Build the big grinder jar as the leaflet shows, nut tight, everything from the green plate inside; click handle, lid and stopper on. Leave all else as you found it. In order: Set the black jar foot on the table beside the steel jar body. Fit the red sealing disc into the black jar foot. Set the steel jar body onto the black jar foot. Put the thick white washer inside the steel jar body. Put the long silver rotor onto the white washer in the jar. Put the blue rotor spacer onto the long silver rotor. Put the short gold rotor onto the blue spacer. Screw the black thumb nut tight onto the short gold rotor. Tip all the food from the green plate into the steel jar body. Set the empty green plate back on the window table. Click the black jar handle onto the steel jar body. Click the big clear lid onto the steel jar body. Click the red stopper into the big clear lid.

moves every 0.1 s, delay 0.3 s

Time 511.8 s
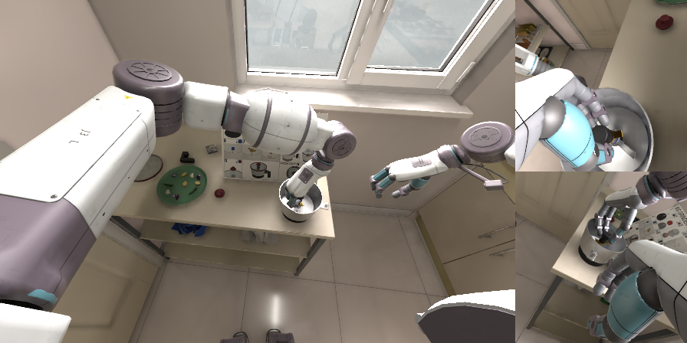C552 R610638337500600501402499520033t522531653i534584654m509585654e676542240 L541652344516596521560474576030t521469653i534419654m509417654e449559337

L501500500500443499500t500501500m500499501e471503497
L502500501500445499500
L501501501500448499500i500499500e472497497
L501500501500451499500
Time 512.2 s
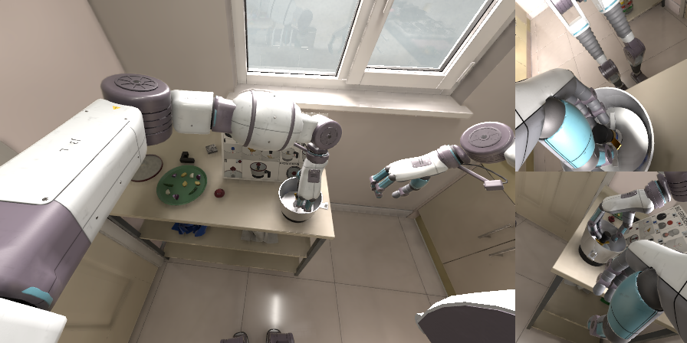C552 R610639337500600501402499520033t522531653i534584654m509585654e676542240 L541653344494596526481474595033t521469653i534415654m509415654e439562336

L501499502500455499500e479489498
L501500501500459499500
L500500501501461499500
L500500501501462499500e492479500
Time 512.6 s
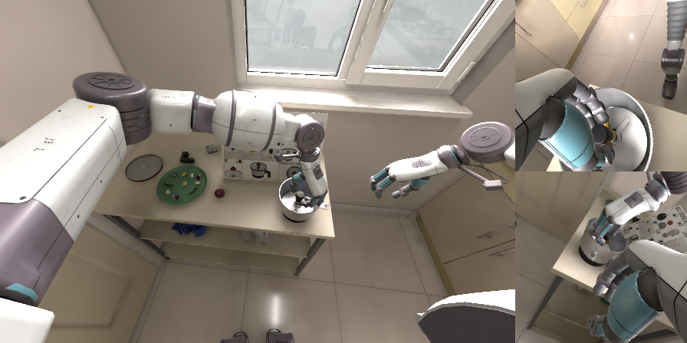C552 R610639337500600501402499520033t522531653i534584654m509585654e676542240 L541652344477596514420473554035t521470653i534414654m509415655e429559335

L500500502501463499500
L499500502501463500500e496486500
L499501501500463500500
L499500501500463500500
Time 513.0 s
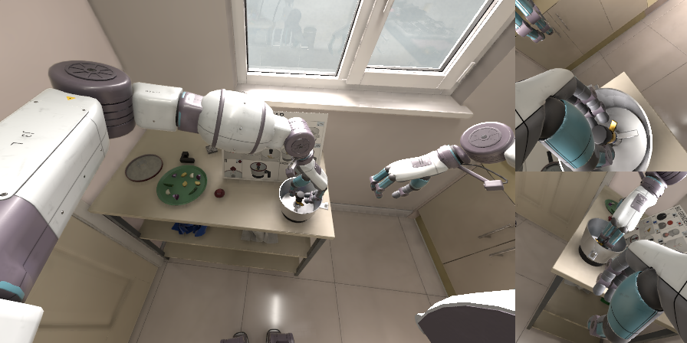C552 R610639337500600501402499520033t522531653i534584654m509585654e676541240 L541652344473596500404473500035t521470653i534414654m509414655e426552335

L499500501501461500500e498507499
L499500501501458500500
L499500501501457500500e505513500
L499501501500454501500
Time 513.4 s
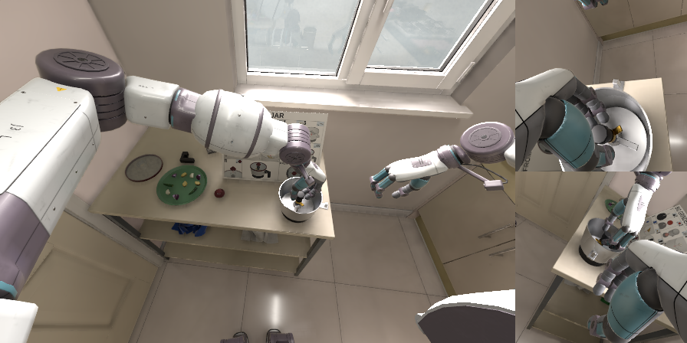C552 R610639337500600501402499520033t522531653i534584654m509585654e676542240 L541653344478596485419473448035t521470653i534414654m509414655e424553335

L499500501500450501500e516516501
L499501500501447501500
L498500500501445502500e524520501
L498501499500443502500
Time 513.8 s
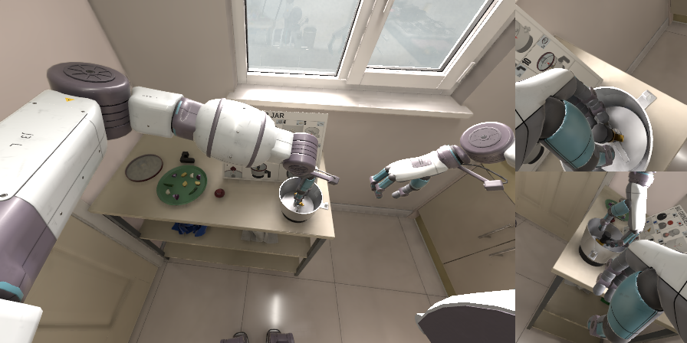C552 R610639337500600501402499520033t522531653i534584654m509585654e676542240 L541652344493596474470473409035t521470653i534414654m509414655e427560335

L498500499500443502500e526525499
L499501498500448502500
L499500498500456502500e520521497
L499501498499471502500
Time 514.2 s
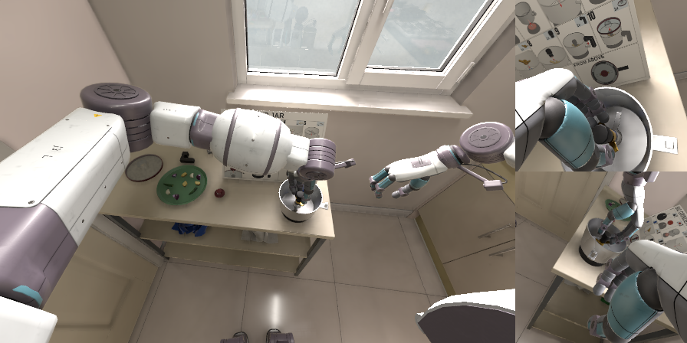C552 R610639337500600501402500520033t522531653i534584654m509585654e676542240 L541652345515596477548473417035t521470653i534414654m509414655e436570335

hold
L500501499500498501500
hold
hold
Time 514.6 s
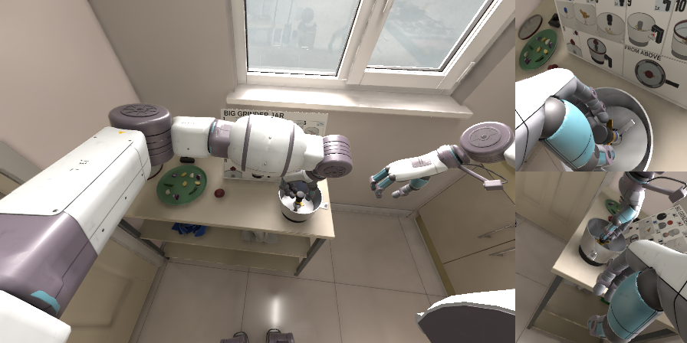C552 R610639337500600501402499520033t522531653i534584654m509585654e676542240 L541652345523596488585473455035t521470653i534414654m509414655e441577334

Lt500496500i500503500m500504500
L499500501500501500500t500495500i500504500m500505500
L498500501500502500500i500504500m500505500
L499500501500503500500t500496500i500504500m500504500
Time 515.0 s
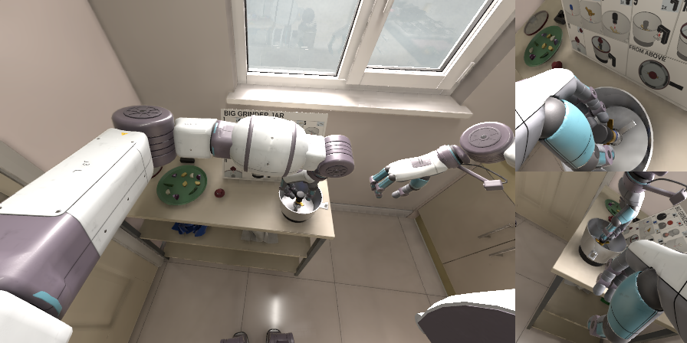C552 R610639337500600501402499520033t522531653i534584654m509585654e676542240 L541653345523597488585474455034t521469653i534415654m509415655e441577334

L500501501500508500500t500501500i500499500m500501500
L500501501500517500500t501494499i500502500m500503499
L501501501500531500500t501488497i499504499m500505498e490483503
L502501501500545500500t501483495i499507498m500506497
